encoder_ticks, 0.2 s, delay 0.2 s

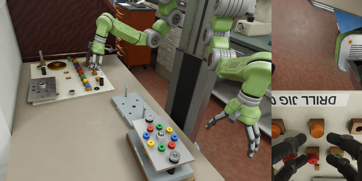R joints 12 -36 71 82 139 119 50, 475 -279 56, 33 -7 -94, 21 98 0, 28, tips 18 -22 147, 18 22 146, -18 22 146, -18 -22 146. L joints 44 -24 81 57 115 154 161, 358 467 73, 0 0 -100, 0 -100 0, 126, tips 18 74 147, 18 -74 147, -18 -74 147, -18 74 147. Torso joints 735. Base. Camera 914 590 520, -57 -63 -53, -77 64 7
2181,1638,2856,2976,3633,3404,2615,28,18,-22,147,18,22,146,-18,22,146,-18,-22,146,2551,1780,2975,2698,3353,3801,3874,126,18,74,147,18,-74,147,-18,-74,147,-18,74,147,735,0,0,2048

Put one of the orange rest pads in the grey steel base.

2182,1642,2833,2979,3649,3377,2629,12,18,-14,147,18,13,146,-18,13,146,-18,-13,146,2551,1780,2975,2698,3353,3801,3874,126,18,74,147,18,-74,147,-18,-74,147,-18,74,147,735,0,0,2048
